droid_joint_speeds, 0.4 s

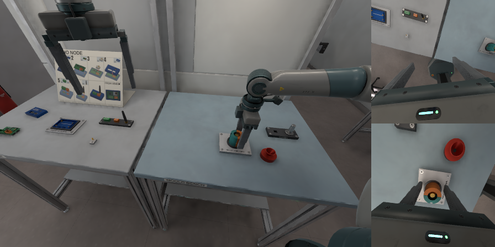R joints 108 63 -112 121 -87 80 -12, 502 -353 41, 0 0 -100, -92 38 0, 72. L joints 123 26 -94 94 -59 98 -111, 554 96 321, 0 0 -100, 0 -100 0, 128. Torso joints 666. Camera 137 -22 519, 72 -18 -67, -25 -97 0

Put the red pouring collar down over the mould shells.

[0.15, 0.37, 0.08, 0.18, 0.07, 0.24, -0.17, 0.37, 0.00, 0.00, 0.00, 0.00, 0.00, 0.00, 0.00, 0.00, 0.000]
